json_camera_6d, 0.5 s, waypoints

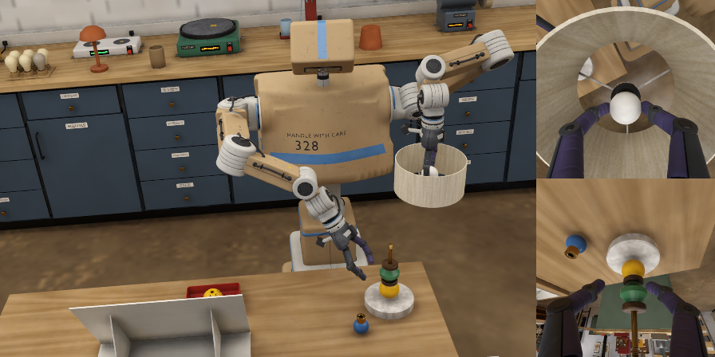R 276 250 1903, 58 79 20, 39 -49 78, 59, tips 0 -38 146, 0 38 147. L 463 -21 1943, 6 86 50, 38 -49 78, 40, tips 0 29 146, 0 -28 147. Base. Camera 1328, -7 -86 -51
{"right": {"position": [0.276, 0.250, 1.903], "rotation": [-0.717, 0.370, 0.591, 0.392, -0.487, 0.781], "gripper": 0.059, "thumb": [0.000, -0.038, 0.146], "index": [0.000, 0.038, 0.147]}, "left": {"position": [0.463, -0.021, 1.943], "rotation": [-0.921, -0.144, 0.362, 0.385, -0.486, 0.785], "gripper": 0.040, "thumb": [0.000, 0.029, 0.146], "index": [0.000, -0.028, 0.147]}, "base": [0.000, 0.000, 0.000]}

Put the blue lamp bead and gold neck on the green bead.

{"right": {"position": [0.218, 0.351, 1.856], "rotation": [-0.662, 0.307, 0.684, 0.523, -0.464, 0.715], "gripper": 0.057, "thumb": [0.000, -0.037, 0.145], "index": [0.000, 0.036, 0.146]}, "left": {"position": [0.464, -0.021, 1.943], "rotation": [-0.921, -0.141, 0.363, 0.384, -0.487, 0.784], "gripper": 0.026, "thumb": [0.000, 0.011, 0.140], "index": [0.000, -0.003, 0.139]}, "base": [0.000, 0.000, 0.000]}
